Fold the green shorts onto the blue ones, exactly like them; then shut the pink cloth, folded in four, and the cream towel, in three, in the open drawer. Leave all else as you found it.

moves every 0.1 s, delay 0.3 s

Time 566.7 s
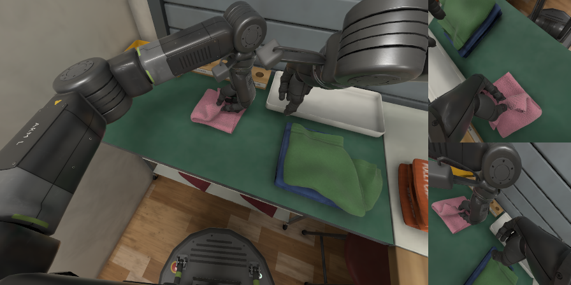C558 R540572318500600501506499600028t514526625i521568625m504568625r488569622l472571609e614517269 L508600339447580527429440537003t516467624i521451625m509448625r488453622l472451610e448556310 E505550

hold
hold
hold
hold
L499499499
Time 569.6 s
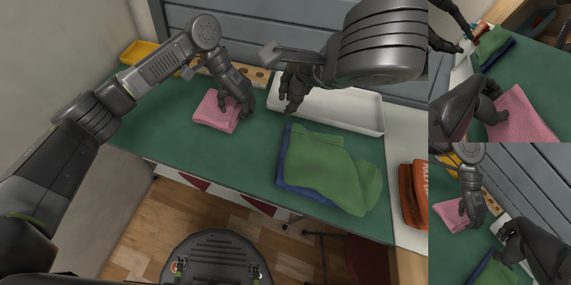C558 R540572318500600501506499600028t514526625i521568625m504568625r488569622l472571609e615517269 L513602336498600501411498546038t515480624i521427625m504427625r487426621l473424609e435571305 E505550

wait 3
L500499498499500499500
L502499497499500498500
L503499496498500497500
L505499495498500496500
L506500495498500495500
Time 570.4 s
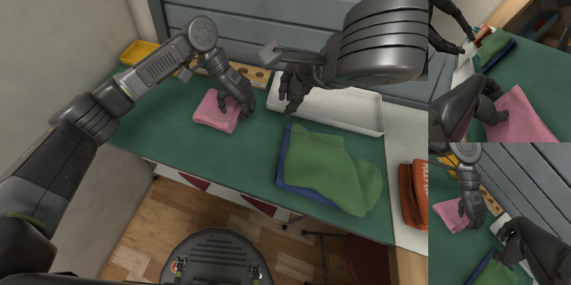C558 R540572318500600501506499600028t514526625i521568625m504568625r488569622l472571609e615517269 L514602335501600499411501546038t515480624i521427625m504427625r487426621l473424609e434571305 E505550

L507500494498500495500
L508500493498500496500
L509499493498500496500
L510499493498500497500
L509499493499500497500
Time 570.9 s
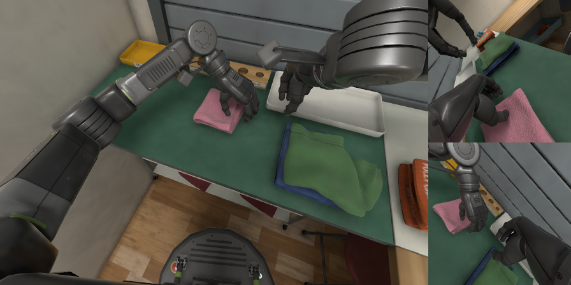C558 R540572318500600501506499600028t514526625i521568625m504568625r488569622l472571609e615517269 L517602333508600496412509546039t515481624i521427625m504427625r487426621l473424609e434574304 E505550

L507499494499500498500t500498500
L505499495
L503499497499500499500
L502500498
Lt500497500
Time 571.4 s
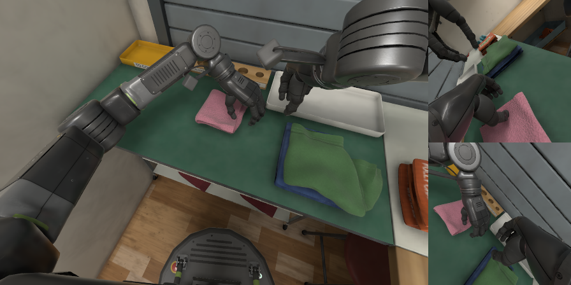C558 R540572318500600501506499600028t514526625i521568625m504568625r488569622l472571609e615517269 L521602331511599494412513546039t515481624i521427625m504427625r487426621l473424609e436576304 E505550

hold
L499499499
hold
Lt500497500
L500498499t500499500i500498500m500498500r500498500l500498500
L500496499t500500499
L500491499t500500499
L499486500m500499500
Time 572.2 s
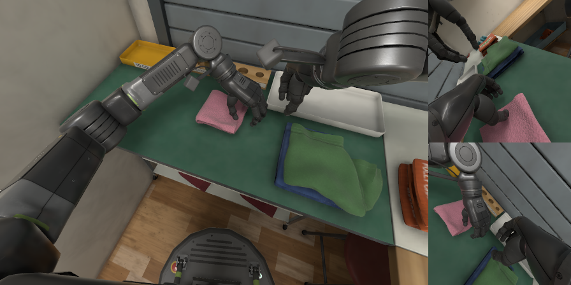C558 R540572318500600501506499600028t514526625i521568625m504568625r488569622l472571609e615517269 L522602330512599493412514546039t515480625i521427625m504427625r487426621l473424609e436576304 E505550

L498483501500500499500t500501500
L496483502
L492485505
L487487508
L482490510
